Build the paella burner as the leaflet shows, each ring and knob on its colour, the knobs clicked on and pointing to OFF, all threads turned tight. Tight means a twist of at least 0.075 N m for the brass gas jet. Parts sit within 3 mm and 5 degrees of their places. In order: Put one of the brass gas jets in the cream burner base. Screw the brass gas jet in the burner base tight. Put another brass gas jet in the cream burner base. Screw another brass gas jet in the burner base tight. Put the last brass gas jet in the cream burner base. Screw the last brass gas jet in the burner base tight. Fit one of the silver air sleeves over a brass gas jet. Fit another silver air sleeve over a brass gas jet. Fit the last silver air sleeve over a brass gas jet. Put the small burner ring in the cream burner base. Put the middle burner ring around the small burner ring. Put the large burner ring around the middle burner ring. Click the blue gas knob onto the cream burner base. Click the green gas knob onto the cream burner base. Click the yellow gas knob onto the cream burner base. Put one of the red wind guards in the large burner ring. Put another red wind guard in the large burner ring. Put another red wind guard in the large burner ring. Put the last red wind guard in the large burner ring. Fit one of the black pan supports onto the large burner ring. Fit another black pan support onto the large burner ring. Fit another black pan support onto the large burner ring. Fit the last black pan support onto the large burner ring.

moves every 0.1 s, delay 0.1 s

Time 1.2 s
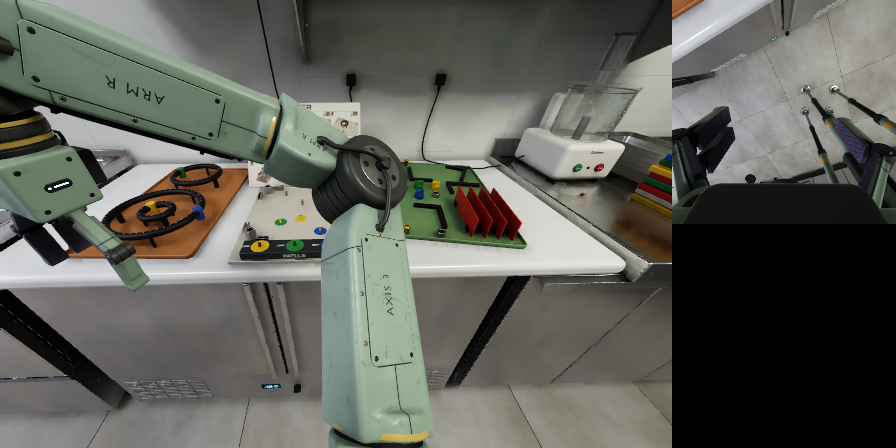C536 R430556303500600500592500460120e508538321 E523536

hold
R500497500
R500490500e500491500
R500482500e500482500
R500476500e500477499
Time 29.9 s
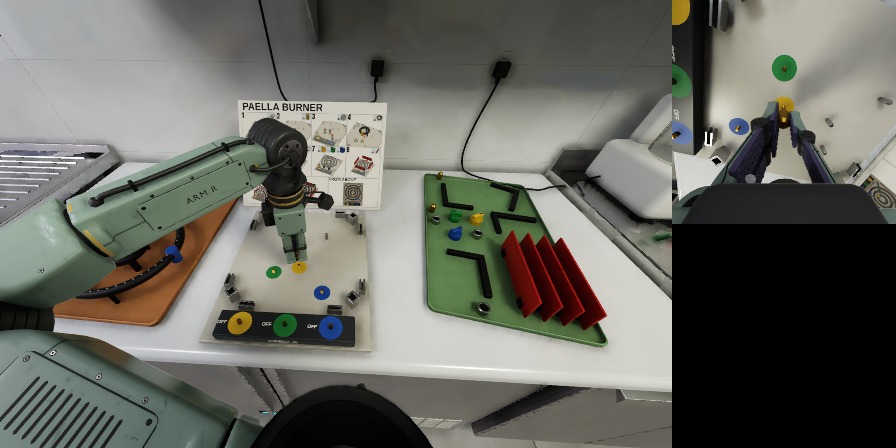C544 R479605339500600501476499597013e419554272 E503543

hold
hold
R501504500
R501508500
R501512499
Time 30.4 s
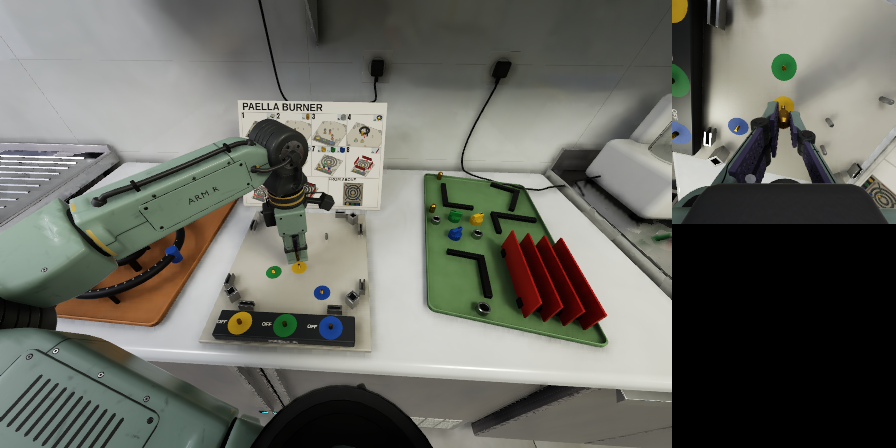C544 R480606339500600500476500597013e419555272 E503543

R501513499
R501512500
R500510500
R500507500
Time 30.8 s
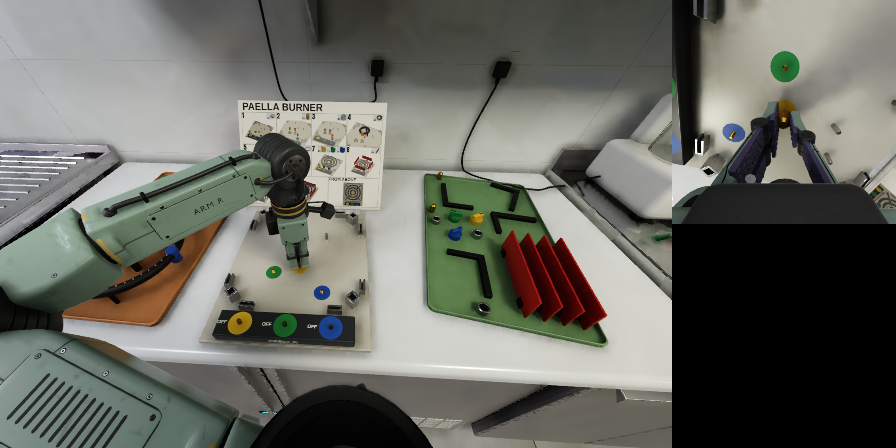C544 R480612339500600501476499597013e418557273 E503543

R501504499
hold
hold
R501501499499522500500
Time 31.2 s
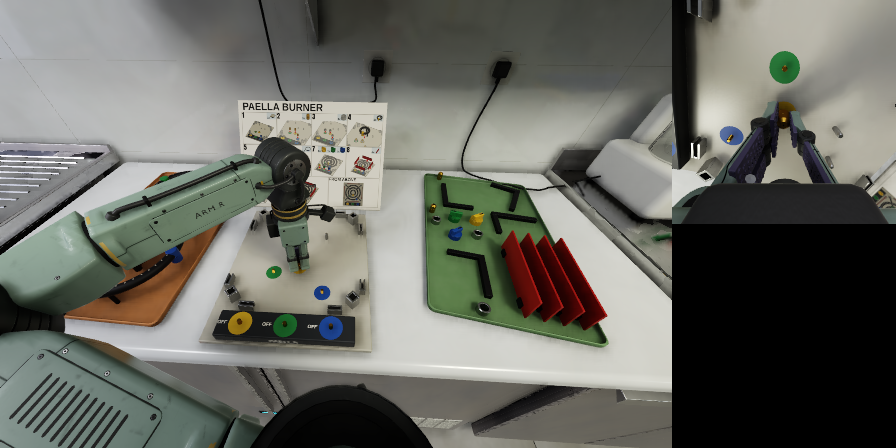C544 R480613339500600501476499597013e418558273 E503543

R501501499499544500500e498513504
R501501499500552500500
R501501499500553500500
R501501499499554500500e498517505
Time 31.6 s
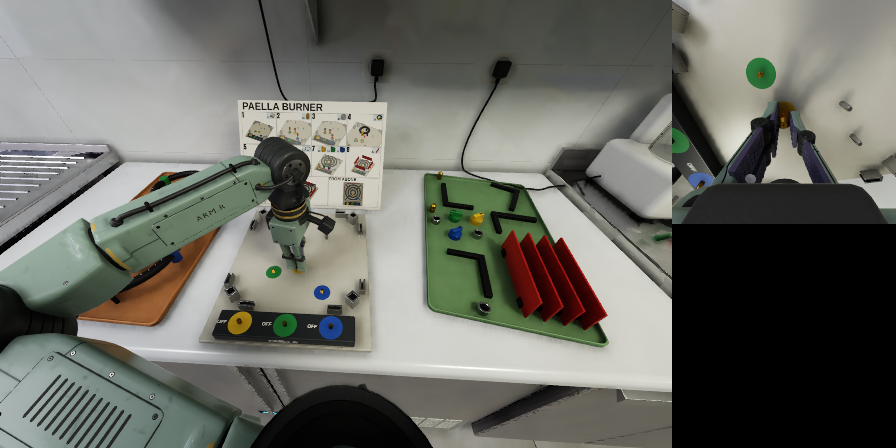C544 R480613339500600501535499594013e417562274 E503543

R501501499499554500500e499509503
R501501499499555500500e500497500
R501501499499555500500e500500501
R501501499500553500500e500503501
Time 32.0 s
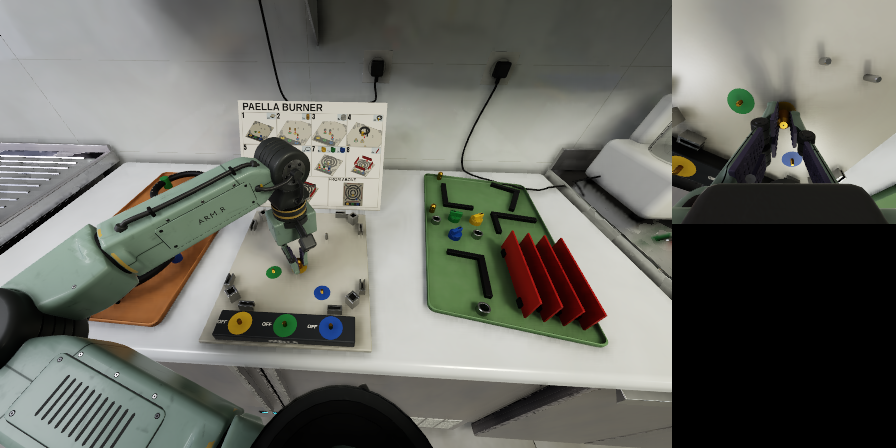C544 R480613339500600500591500541013e417566275 E503543

R501501499500553500500e501497500
R501501499500553500500e501499501
R501501500500553500500e500504502
R501501500500553500500e501496500
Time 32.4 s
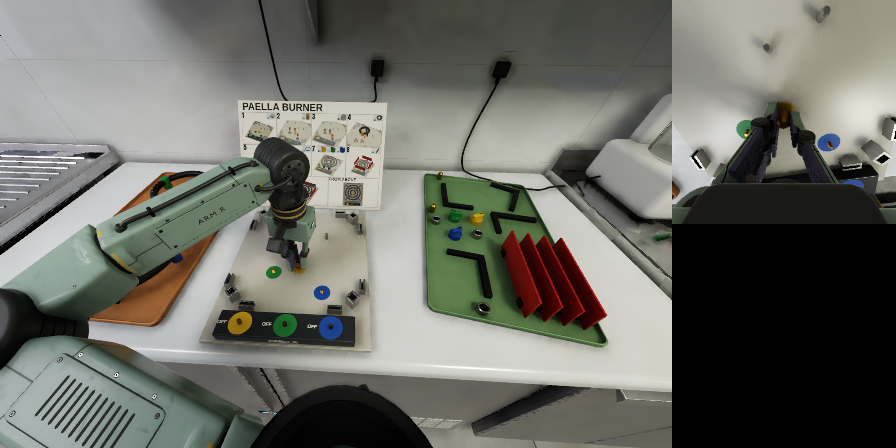C544 R480613339500600500594500465013e417566275 E503543

R501501500500554500500e501498501
R501501500500554500500e500504502
R501501500500553500500e501497501
R501501500500554500500e500499500
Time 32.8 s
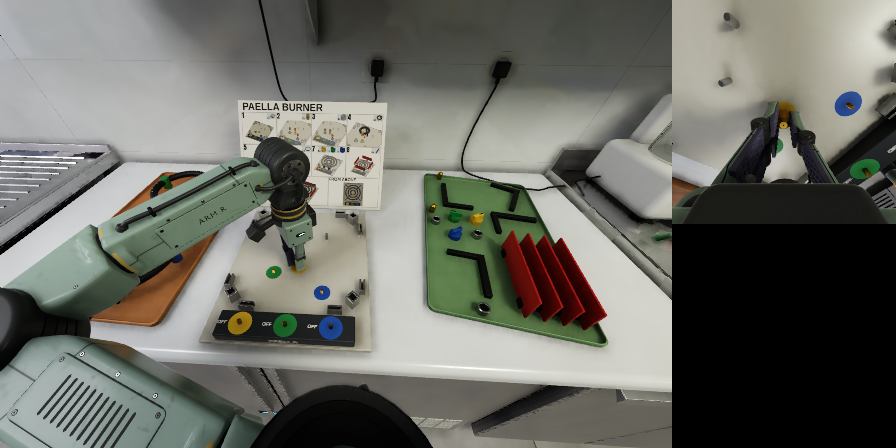C544 R480613339500600500541500409013e417567275 E503543

R501501500500554500500
R502501500500554500500e500499500
R502501500500554500500e500495499
R502501500500553500500e500504502
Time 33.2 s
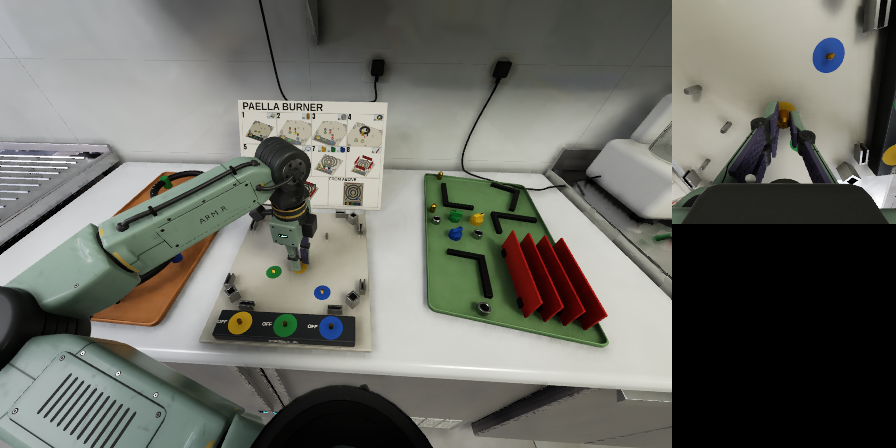C544 R480613339500600500465500406013e417567276 E503543

R502501500500554500500e500497499
R502500499500553499500e500497498
R502500499500553499500e499508501
R502500499500554500500e500503501
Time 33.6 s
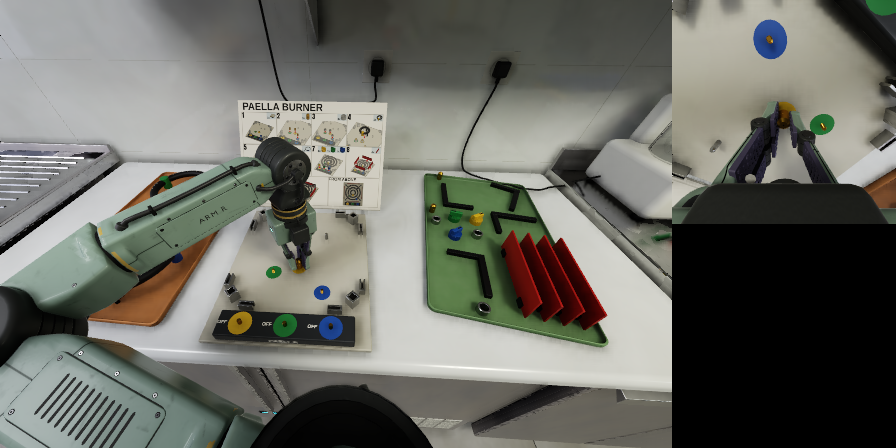C544 R480613339499600500409499459013e417566275 E503543

R502500499500553499500e500496498
R502500499500554499500
R502500499499551500500e499510503
R502500499499532500500
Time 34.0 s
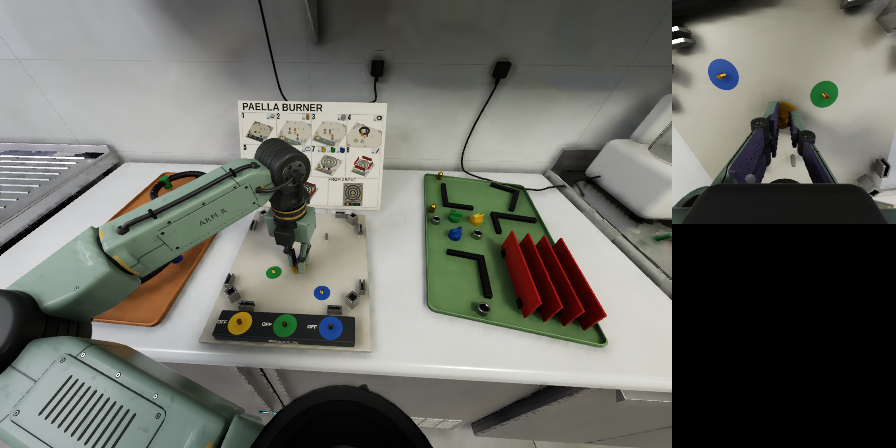C544 R480613339500600501406499535013e417567275 E503543

R502500499500512499500
hold
hold
R502500499499500500511
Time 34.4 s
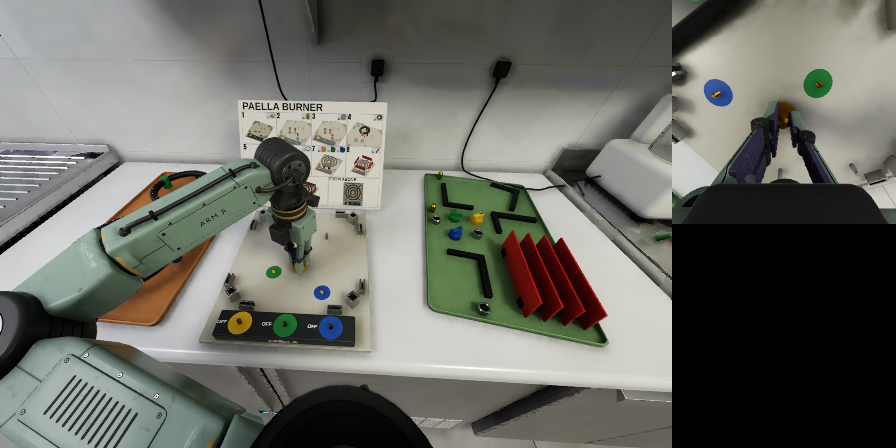C544 R480613339500600501415499552013e417569276 E503543

hold
hold
hold
R499500500500497499500
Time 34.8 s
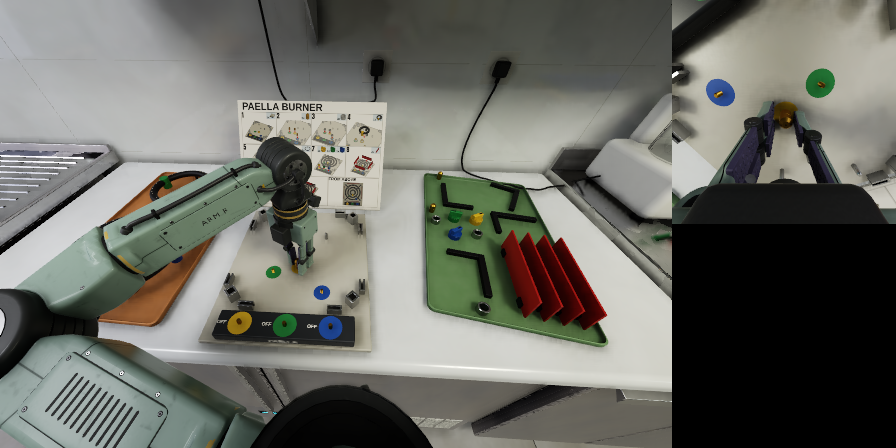C544 R480613339499600500415500552024e417569276 E503543

R499500500500478500500
R500500500500458500500e500486495
R501500500500449500500
R500500500500446500500e501482494
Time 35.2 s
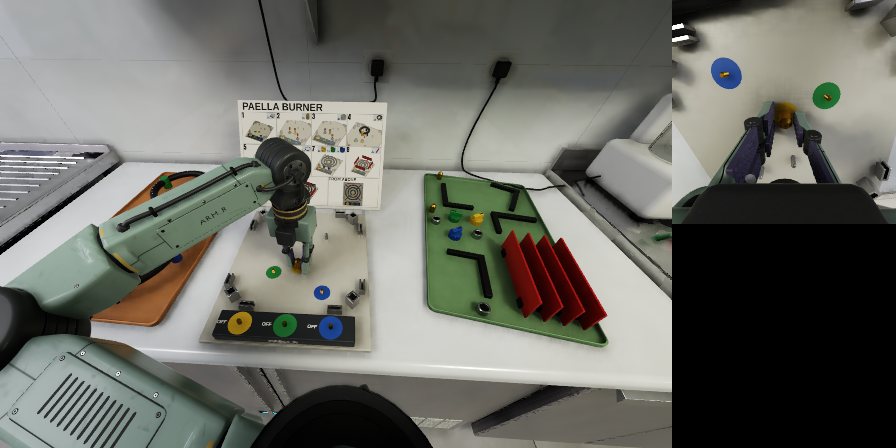C544 R480613338500600500401500513024e417567276 E503543

R500500500500447500500
R500500500500447500500e502483495
R500500500500447500500
R500500500500445500500e504481495
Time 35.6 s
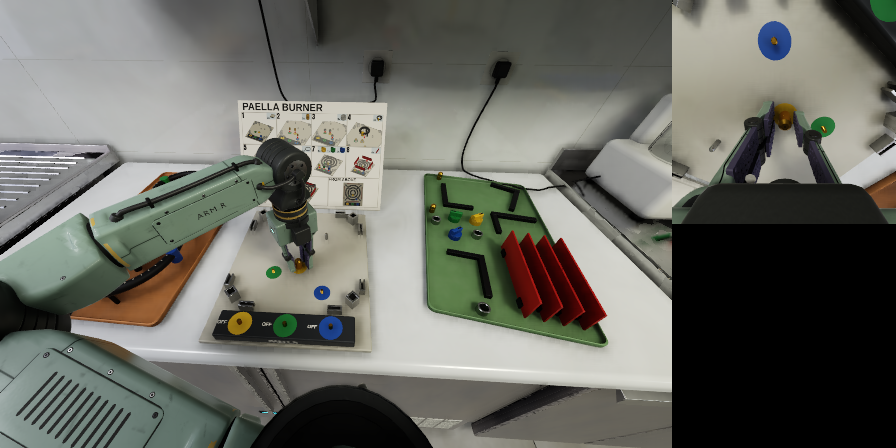C544 R480613339500600500421500438024e418560274 E503543

R500500500500446500500
R500499500500447500500e505480494
R500500500500447500500e501494498
R500500500500447500500
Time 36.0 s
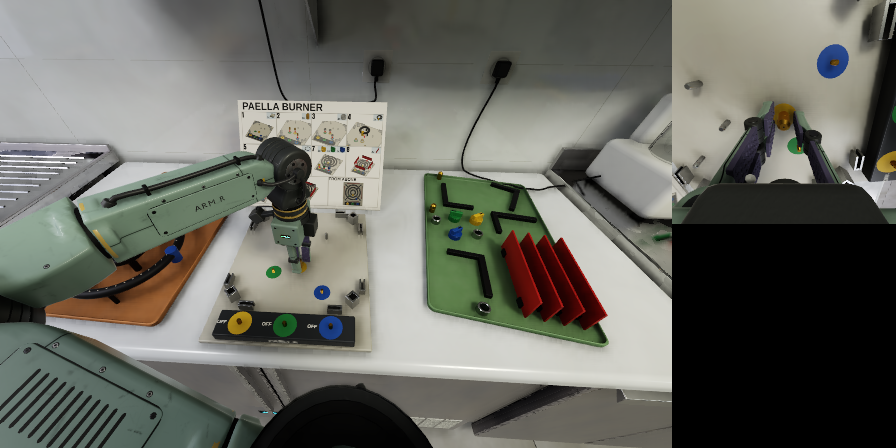C544 R480613339500600500490500401024e420551272 E503543

R500500500500446500500e499502500
R500500499500447500500e499502499
R500500500500446500500
R500500500500446500500e500501500
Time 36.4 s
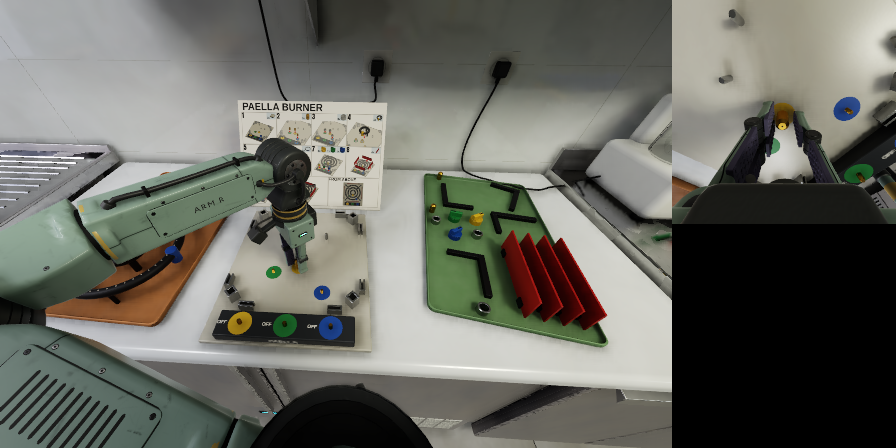C544 R480613338500600500564500423024e420552271 E503543

R500500500500446500500
R500500500500445500500e499504501
R500500500500446500500
R500500500500446500500e499502500
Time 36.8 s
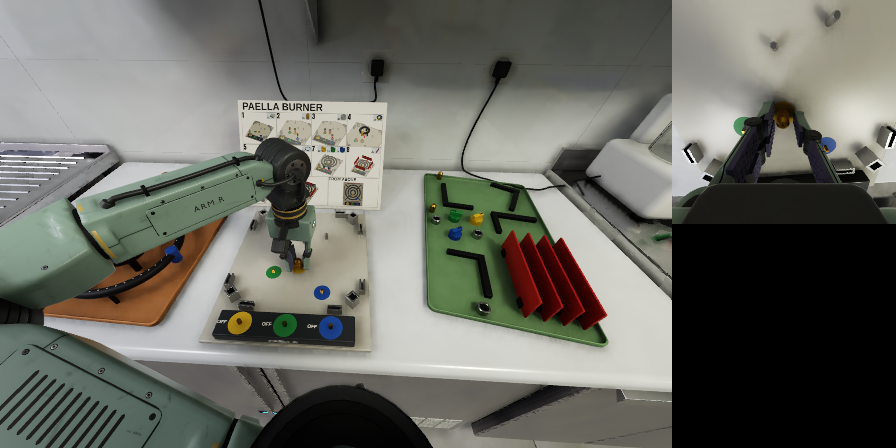C544 R480613338500600500600500493024e420551271 E503543

R500500500500447500500e499502500
R500500500500446500500
R500500500500446500500e500501500
R500500500500446500500
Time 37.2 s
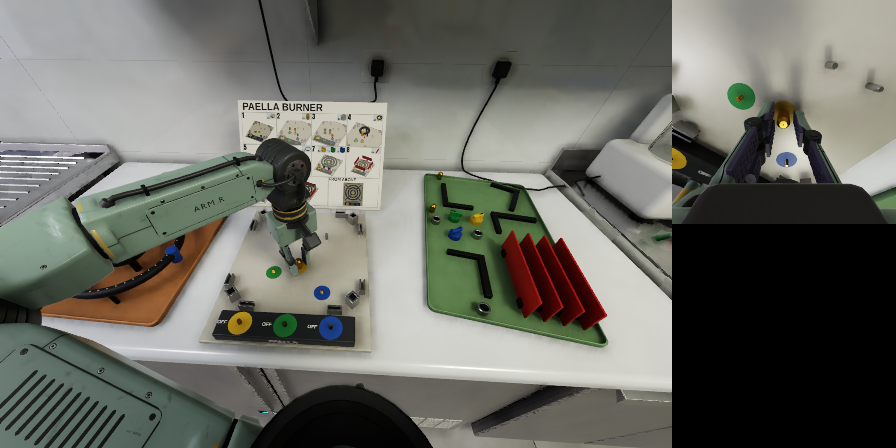C544 R480613338500600500575500566024e420550271 E503543

R500500500500446500500e499504501
R500500500500446500500
R500500500500446500500
R499500500500450500500
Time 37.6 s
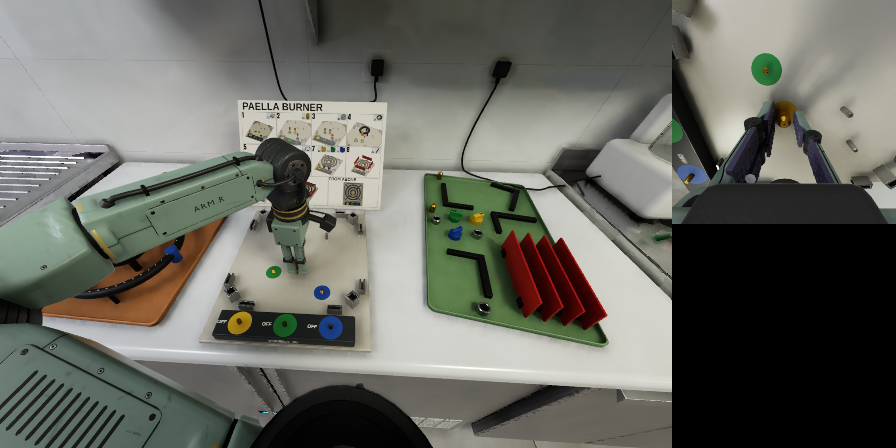C544 R480613338500600500504500600024e420551271 E503543

R500500500500469500500
R500500500
hold
R500500500501500500476
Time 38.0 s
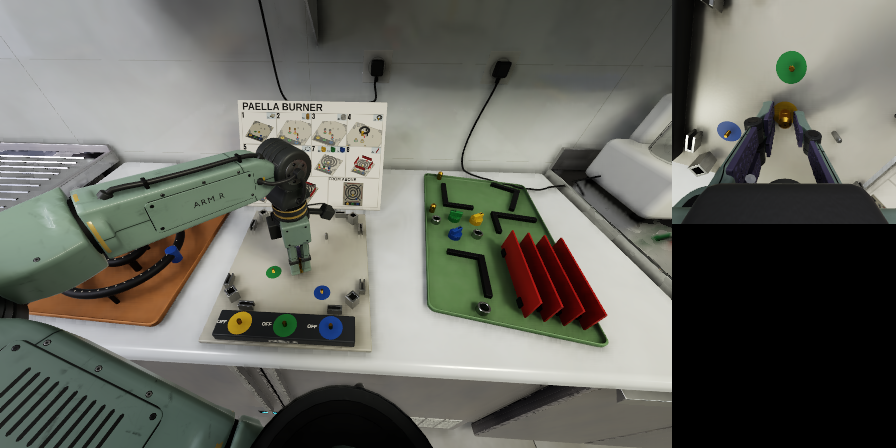C544 R480613338500600500467500594024e421546270 E503543

hold
hold
hold
hold
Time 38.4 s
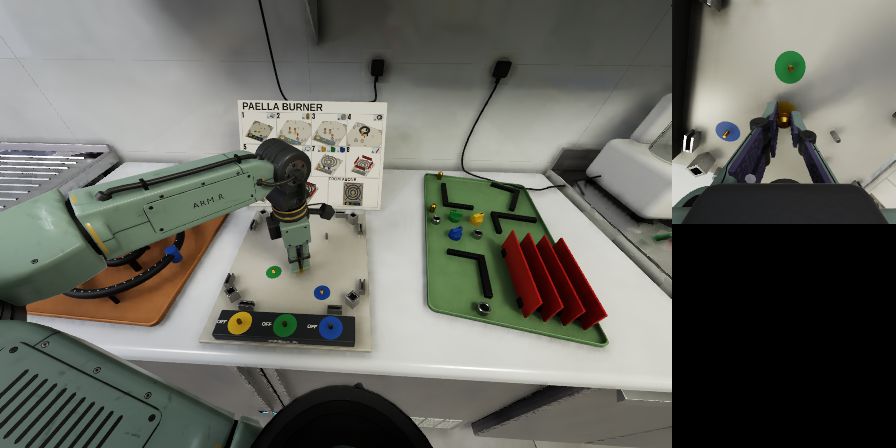C544 R480613339500600501467499594015e421546270 E503543

hold
hold
hold
hold
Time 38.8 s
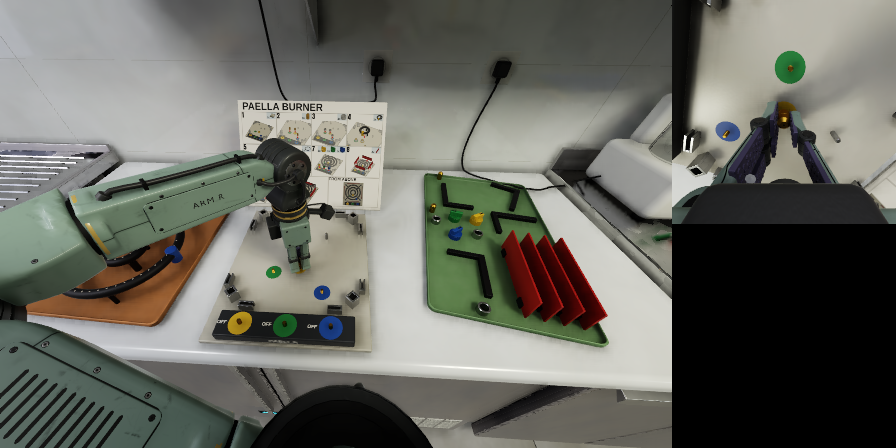C544 R480613339500600501467499594014e421546270 E503543

hold
R500500499499523500500
R500500499499545500500e494517504
R500499499500553500500
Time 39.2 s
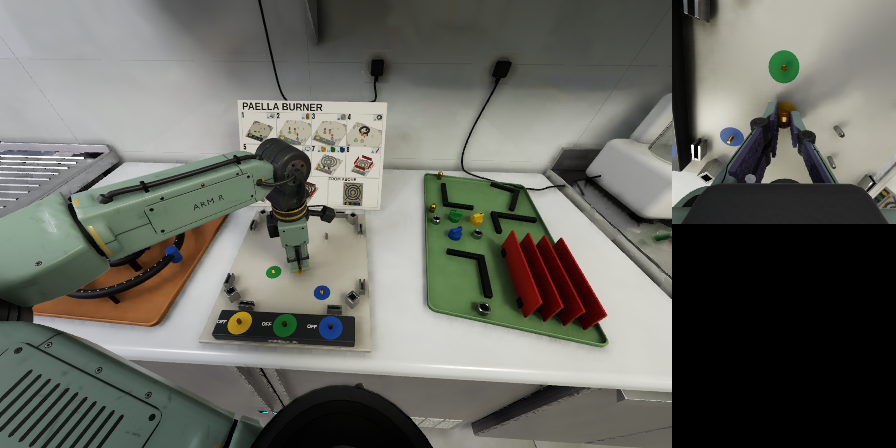C544 R480613339500600500488500599014e421548270 E503543

R500499499500553500500
R500499499500553500500e496519505
R500499499500553500500
R501499500500554500500e497518506
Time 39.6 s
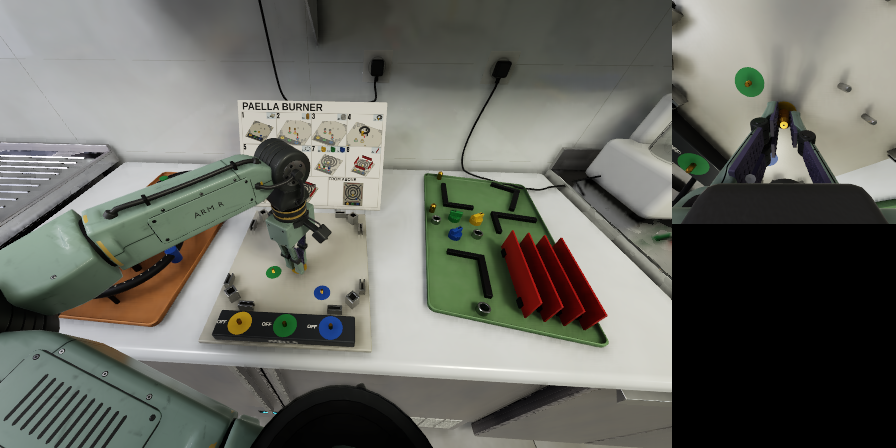C544 R480613338500600500562499579014e418557272 E503543

R501499500500554500500
R501499500500554500500e499515506
R501499500500553500500
R501499500500553500500e499515505
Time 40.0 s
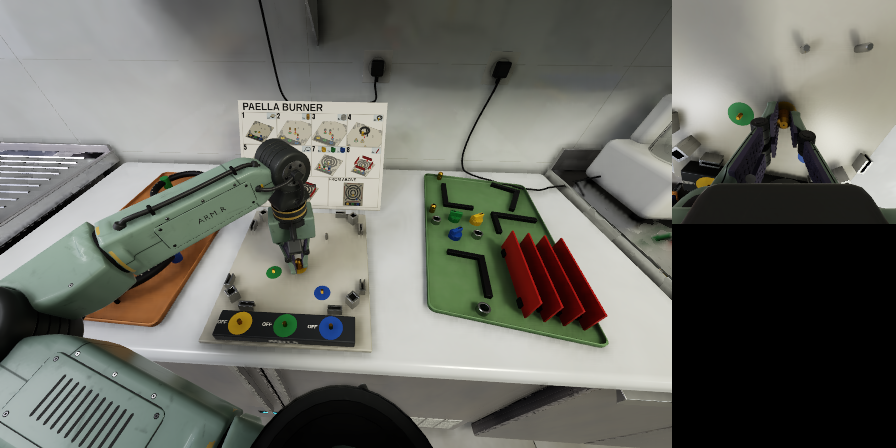C544 R480614338500600500599500511014e417565275 E503543

R501499500500554500500e501498501
R501499500500554500500e501495500
R501499500500553500500e500504502
R502499500500554500500e501497501
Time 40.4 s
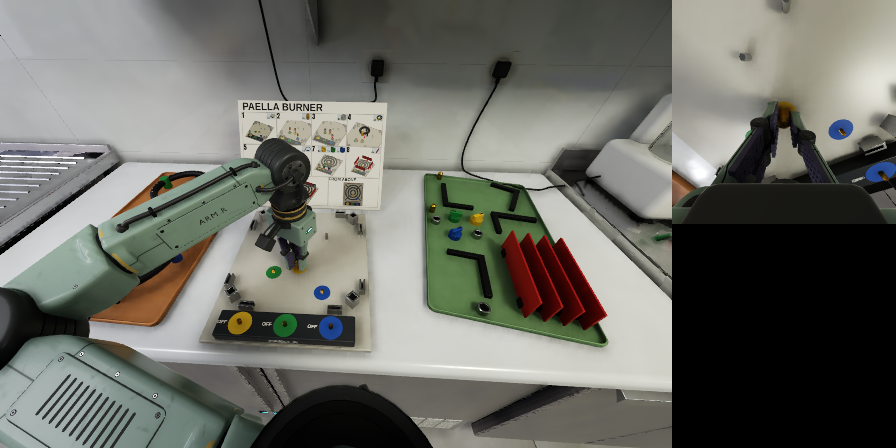C544 R480614338500600500577500436014e417566275 E503543

R502499500500553499500e501496500
R502499500500554499500e500503501
R502499500500555500500e501498501
R502499500500554500500e501495500
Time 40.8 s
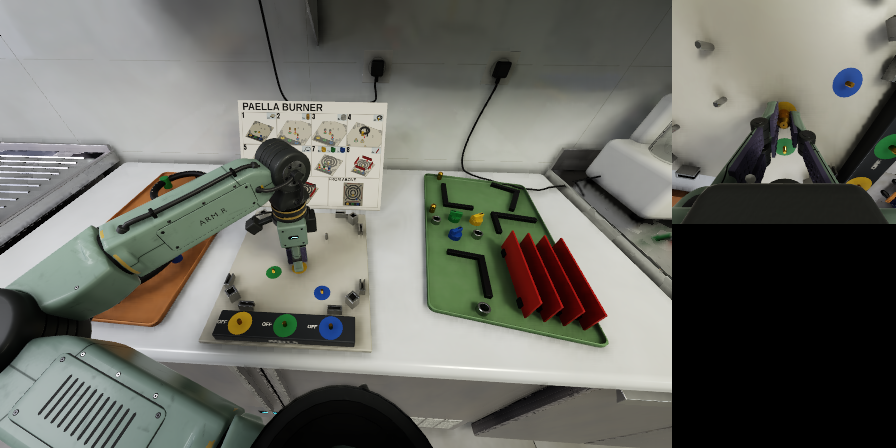C544 R480614338499600500509500400014e417567275 E503543

R502499499499554500500
R502499499499553499500e500497499
R502499499499553499500e501493499
R502499499499554500500
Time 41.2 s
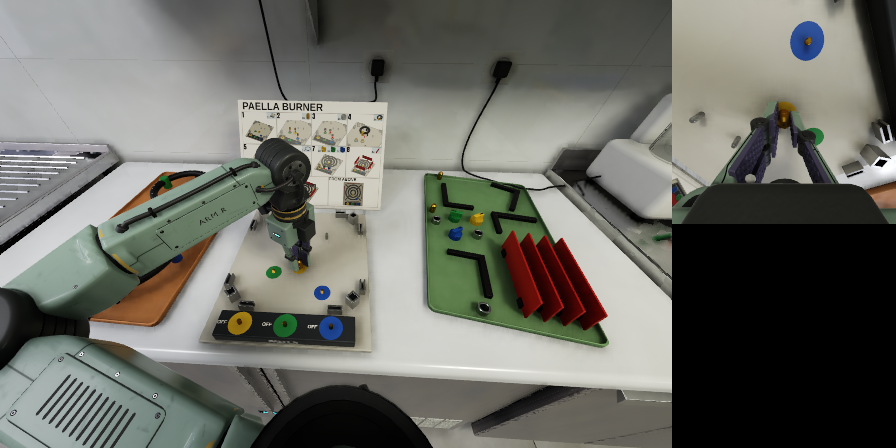C544 R480613339500600500436500423014e417567275 E503543

R502499499499555500500e500503502
R502499499499554500500e500495499
R502499498500553500500e500501500
R502499498499553500500
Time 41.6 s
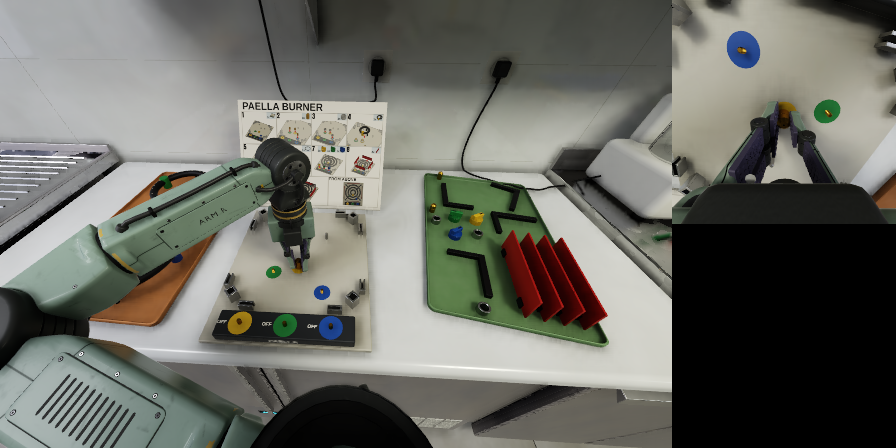C544 R480613339500600501400500493014e417566275 E503543

R502499498499550500500e500512505
R501499498499531500500
R501499498500512500500
hold
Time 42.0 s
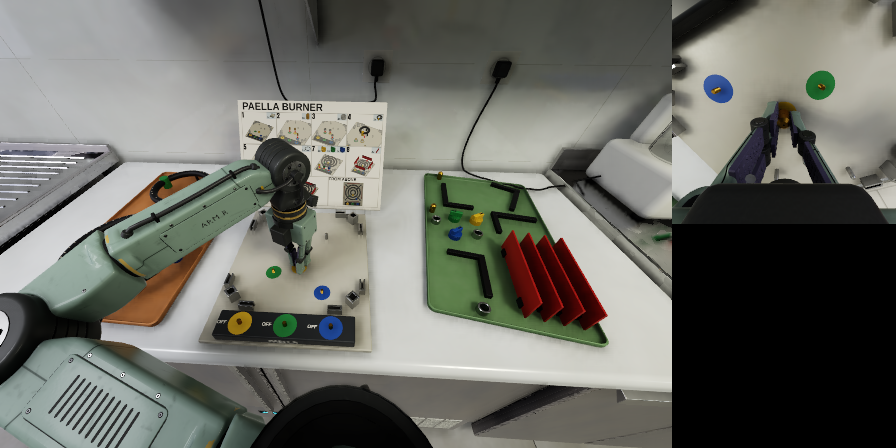C544 R480613339500600501412499548014e417571276 E503543

hold
R501499498499499500510
hold
hold
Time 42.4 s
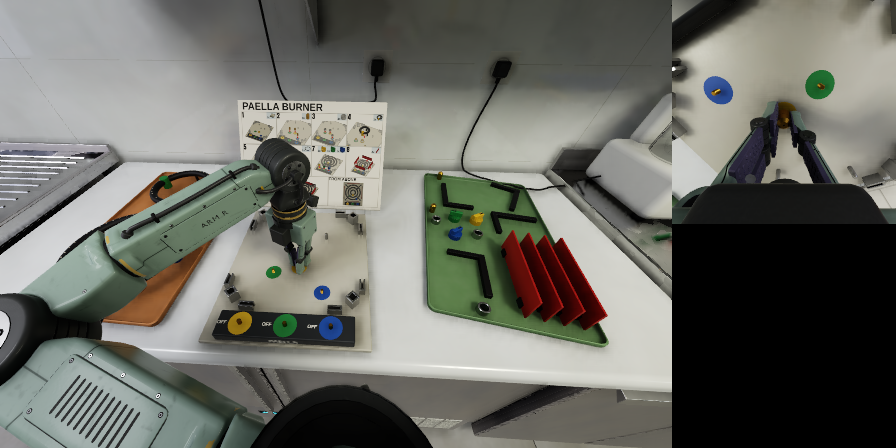C544 R480613339500600500413500549016e417571276 E503543

hold
R500500501500496500500
R500500500500478500500
R500500500500458500500e500488496
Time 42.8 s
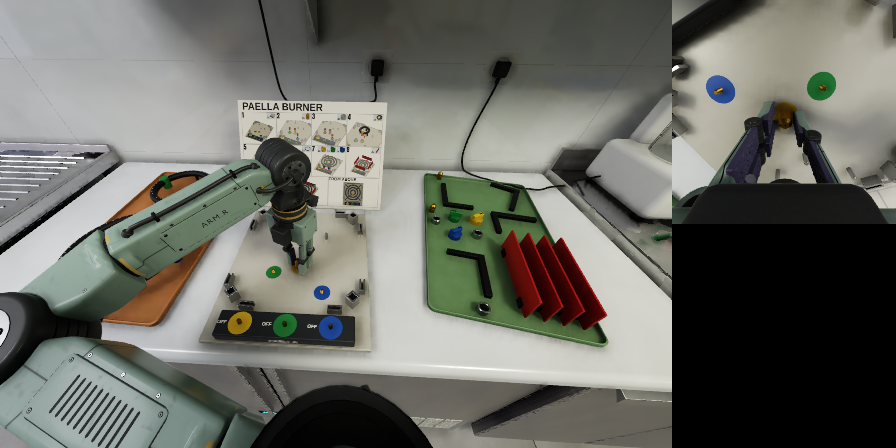C544 R480613339500600500410500543024e417571277 E503543

R500500500500449500500
R500500500500446500500e501483495
R500500500500446500500
R500499500500447500500e502482495
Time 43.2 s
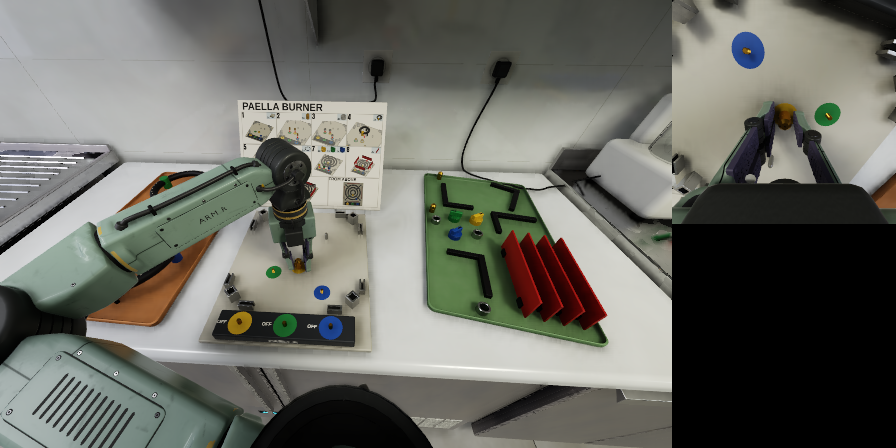C544 R480613338500600500404500470024e417565275 E503543

R500500500500446500500
R500500500500446500500e503481495
R500500500500446500500
R500500500500447500500e504480494
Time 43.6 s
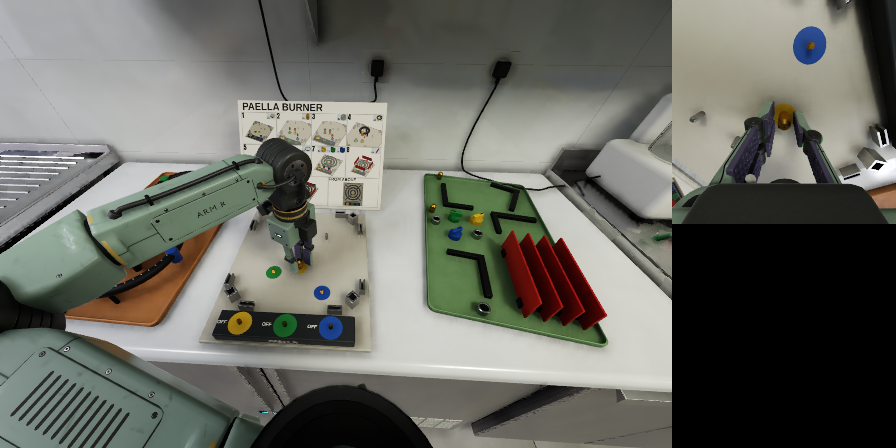C544 R480613338500600500454499411024e418558273 E503543

R500500500500446500500
R500499500500446500500e501495498
R500499500500446500500
R500500500500447500500e500500500
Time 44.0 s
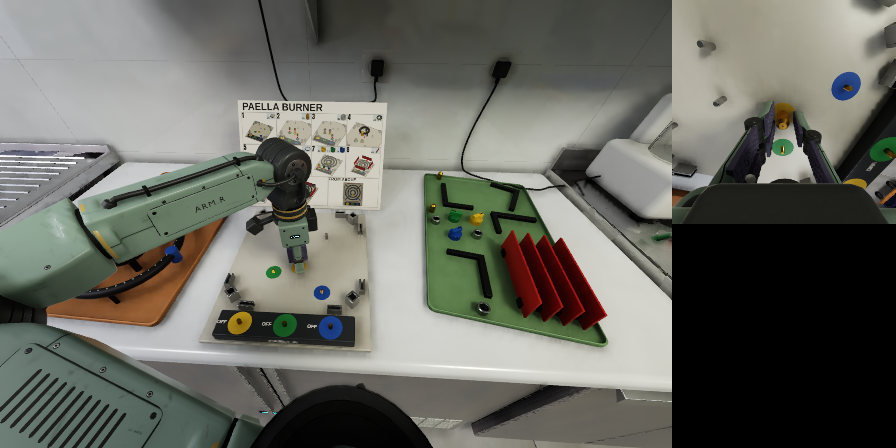C544 R480613338500600499532500405024e420552272 E503543

R500500500500448500500e499502500
R500500500500447500500
R500500500500446500500e499503500
R500500500500447500500
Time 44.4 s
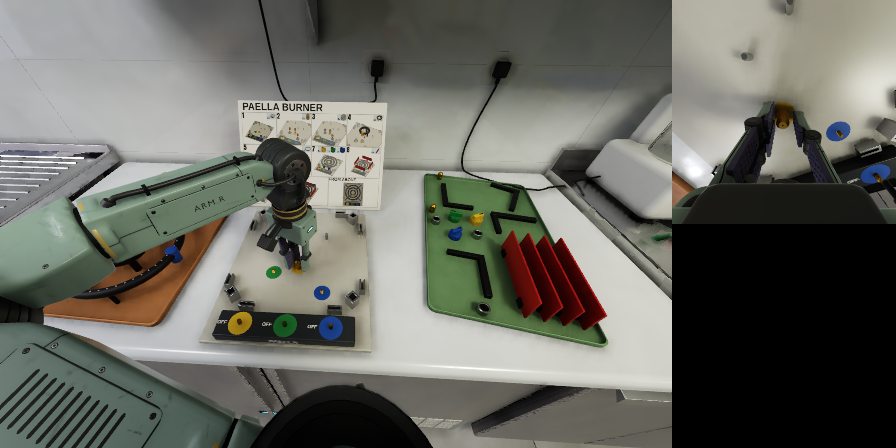C544 R480613338500600499590500456024e420551271 E503543

R500500500500446500500e499503500
R500500500500446500500
R501500500500447500500e499502500
R500500500500446500500e499503500
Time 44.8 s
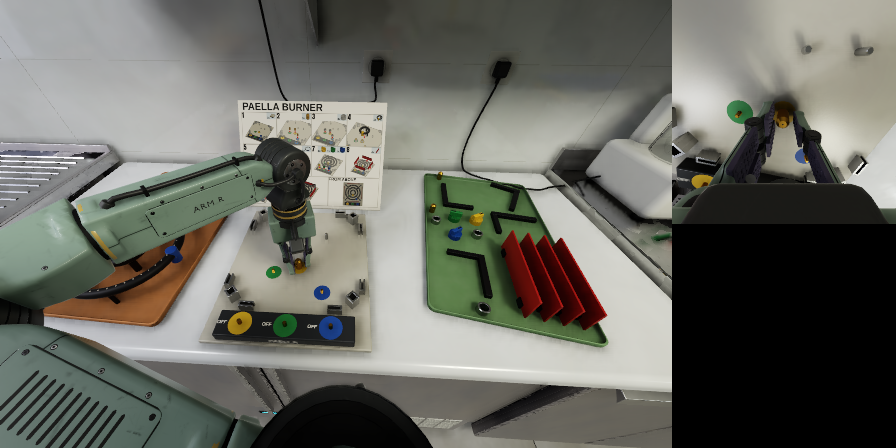C544 R480613338500600500594500534024e420551271 E503543

R500500500500448500500e500499499
R499500500500446500500e500501500
R500500500500447500500
R500500500500447500500e499503501
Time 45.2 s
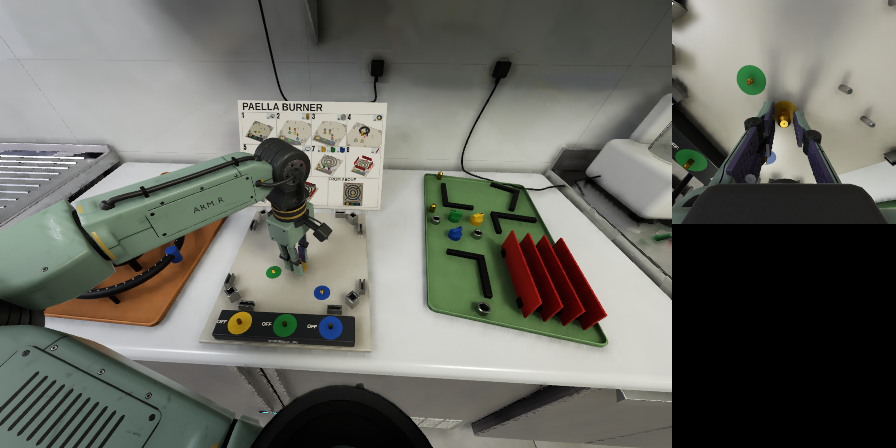C544 R480613338500600500542500591024e420552271 E503543

R500500500500446500500
R500501500500450500500
R500500500500468500500
hold
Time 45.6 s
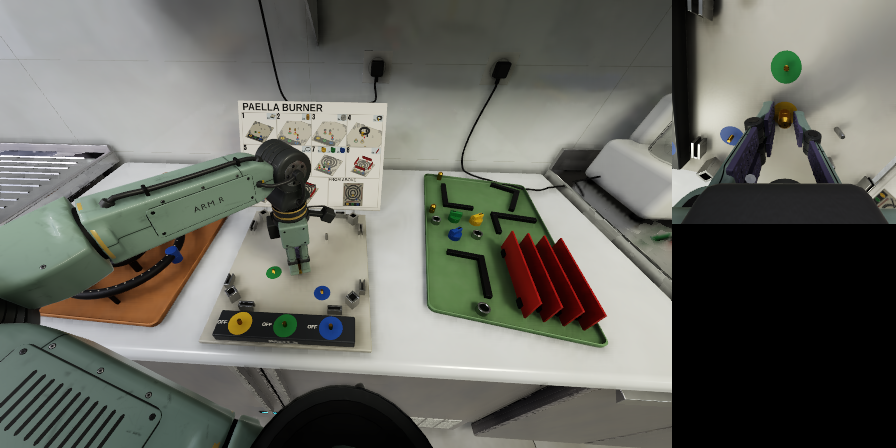C544 R480614338500600500470500595024e420550271 E503543

hold
R499500500500500500476
hold
R500500500
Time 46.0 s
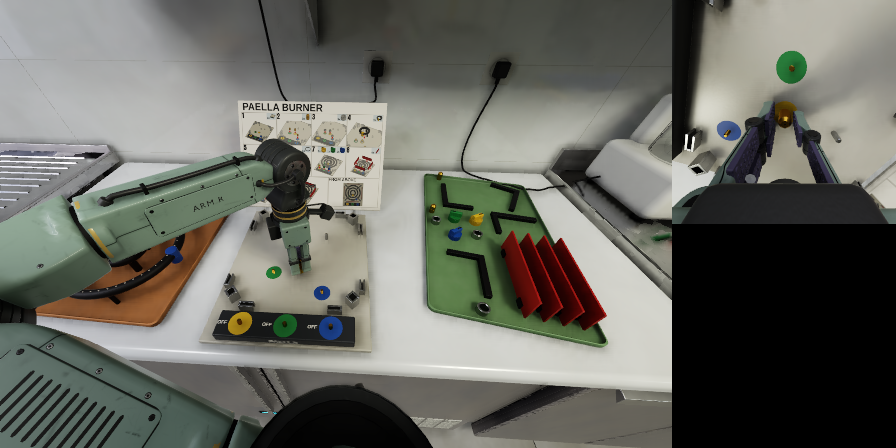C544 R480613338500600500466500594021e420549270 E503543

hold
hold
hold
hold
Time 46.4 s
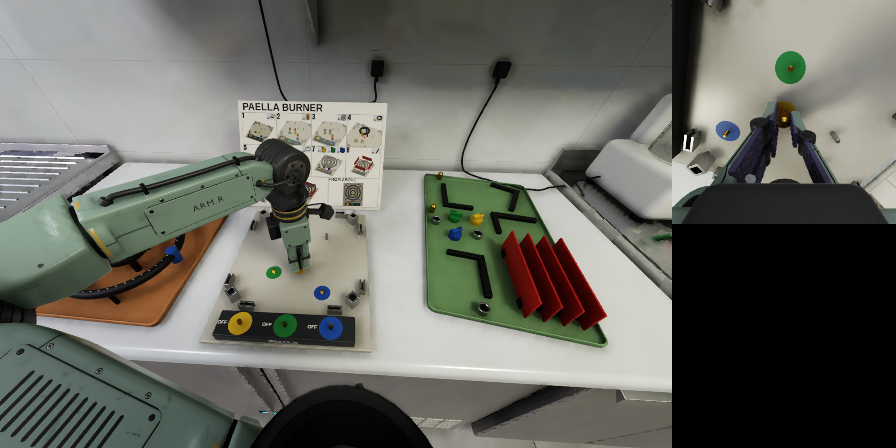C544 R480613339500600501466500594014e420549270 E503543

hold
hold
hold
R501500499500522500500
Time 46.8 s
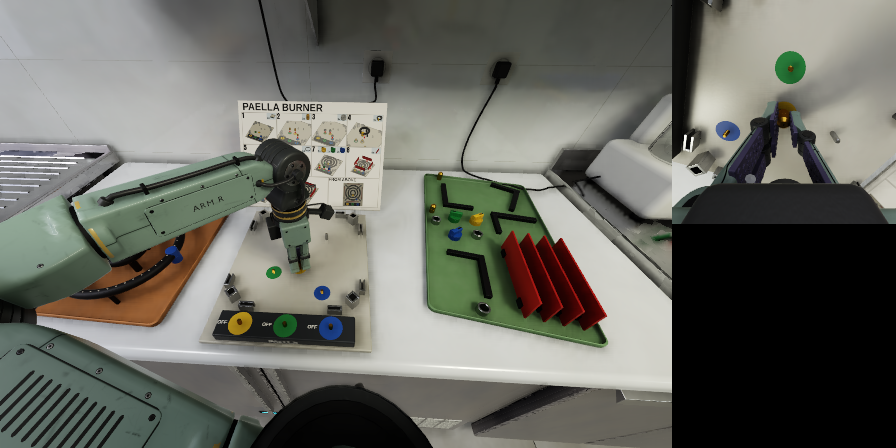C544 R480613339500600501466500594014e420549270 E503543

R501500499500545500500
R501500499500553500500e495520505
R501500499500554500500
R501500499500555500500
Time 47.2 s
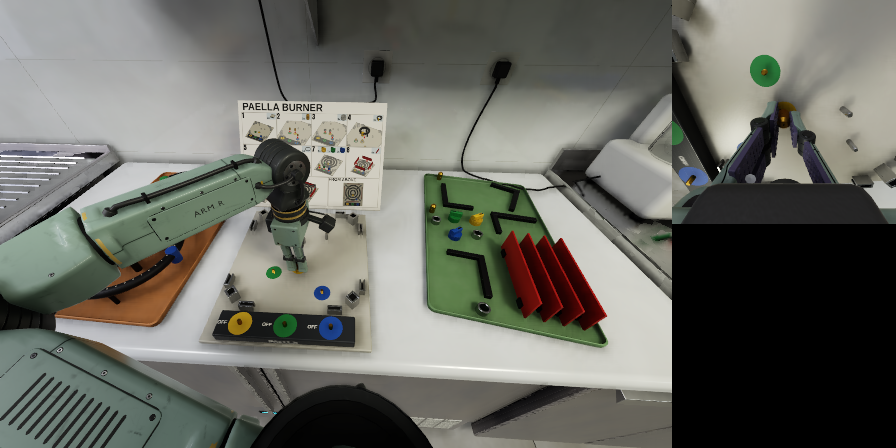C544 R480614339500600500526500597014e419555272 E503543

R501500499500554500500e498516505
R501500499500553500500
R501500499500554500500
R501500500500555500500e499517506
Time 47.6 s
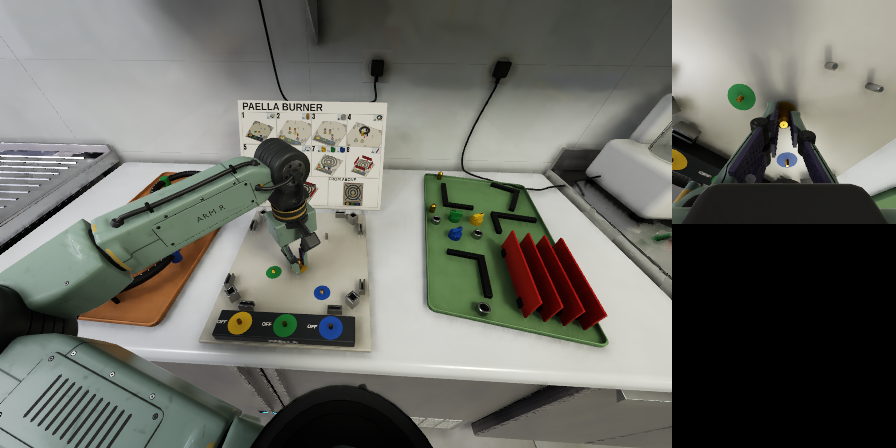C544 R480613338500600500587500549014e417563274 E503543

R501500500500555500500e500509504
R501500500500555500500e500498500
R501500500500554500500e500498500
R501500500500554500500e500504502
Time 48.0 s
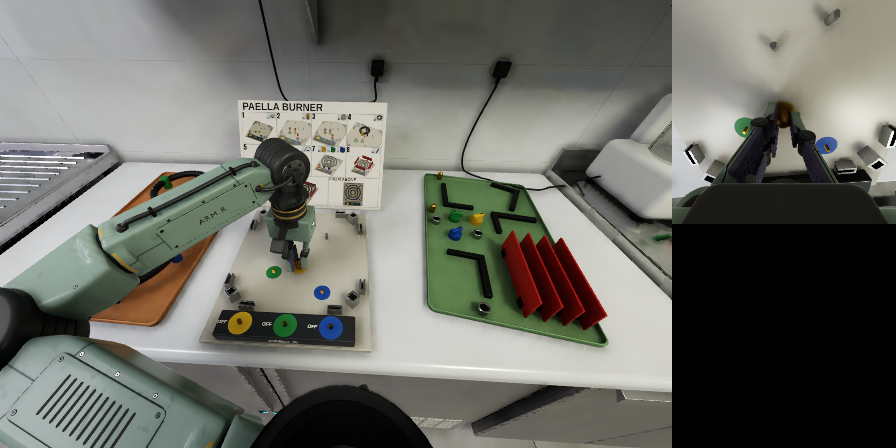C544 R480613338500600500596500472014e417567275 E503543

R501500500500555500500e501498501
R501500500500555500500e500499500
R502500500500553500500e500501501
R502499500500554500500e501495500
